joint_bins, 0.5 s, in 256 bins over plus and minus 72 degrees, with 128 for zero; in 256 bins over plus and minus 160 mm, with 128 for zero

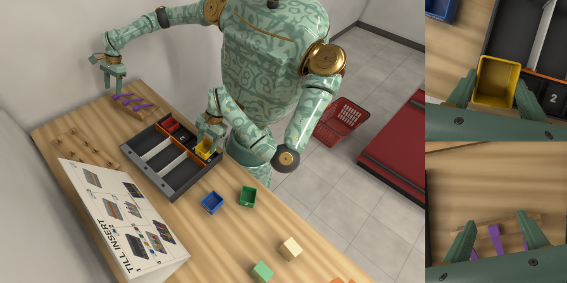R joints 36 68 -30 97 95 -85 28, 503 -450 151, 37 9 -92, 24 -97 0, 60. L joints 57 20 -74 121 92 -142 147, 388 53 122, 34 5 -94, 14 -99 -1, 55. Torso joints 369. Base. Camera 745 466 857, -42 -44 -79, -74 67 2

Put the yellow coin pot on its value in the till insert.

128 128 128 128 128 128 128 140 127 105 118 109 116 135 124 121 128 128 128 128
